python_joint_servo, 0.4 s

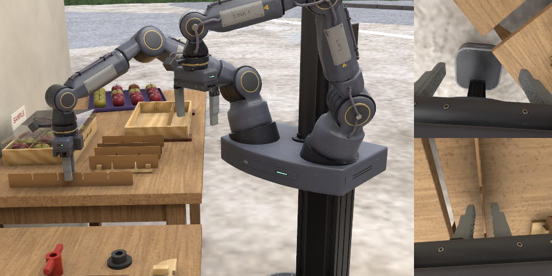R joints 14 56 4 52 -25 69 42, 627 -349 38, 0 0 -100, -71 -71 0, 23. L joints -39 34 -4 81 -14 77 39, 446 -8 233, 0 0 -100, 0 -100 0, 110. Torso joints 522. Base. Camera 1301 898 578, -67 -68 -31, -71 71 -3
right.servo_j([0.244, 0.986, 0.067, 0.907, -0.432, 1.203, 0.727])
right.gripper.move(0.023)
left.servo_j([-0.676, 0.596, -0.077, 1.410, -0.250, 1.349, 0.689])
left.gripper.move(0.110)
torso.move(0.522)
base.move(0.000, 0.000, 0.000)

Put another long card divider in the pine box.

right.servo_j([0.252, 1.007, 0.062, 0.915, -0.433, 1.170, 0.729])
